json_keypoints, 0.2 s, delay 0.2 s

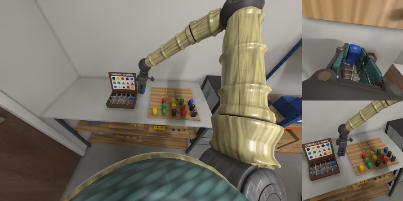R 750 -225 117, 11 13 -99, -78 62 0, 30. Base. Head -24 46. Camera 124 -33 662, 64 -28 -72, -41 -91 0
{"arm": {"points": [737.3, -240.7, 235.0, 770.0, -240.2, 116.9, 730.6, -209.0, 116.8]}, "base": [0.0, 0.0, 0.000], "head": [-0.418, 0.799]}

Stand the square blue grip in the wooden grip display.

{"arm": {"points": [744.9, -236.9, 249.1, 753.4, -243.2, 129.1, 741.6, -226.5, 129.1]}}
